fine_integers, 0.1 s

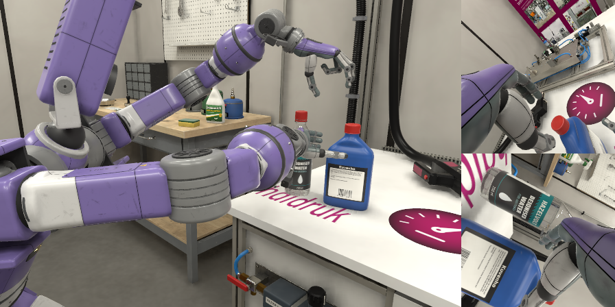R 698 215 164, 93 31 -18, -32 95 0, 96, tips 15 -13 123, 21 106 124, 4 107 125, -13 107 122. L 699 236 322, 33 2 -94, -91 26 -32, 62, tips 15 -8 124, 23 -85 125, 7 -85 125, -10 -40 66. Camera 465 -666 393, -2 96 -26, 100 2 0
69821,21517,16442,-2839,17363,2363,9600,1528,-1257,12283,2087,10609,12407,422,10664,12546,-1256,10670,12168,69870,23586,32157,-17305,22606,-2724,6219,1532,-811,12404,2342,-8538,12512,664,-8523,12528,-1006,-4042,6597

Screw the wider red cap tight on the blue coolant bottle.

67813,19699,16342,-2687,17381,2236,9600,1519,-1286,12319,2093,10625,12409,427,10679,12544,-1252,10684,12165,69866,23588,32165,-17307,22601,-2717,6221,1504,-755,12409,2340,-8556,12512,661,-8530,12525,-1003,-4040,6545
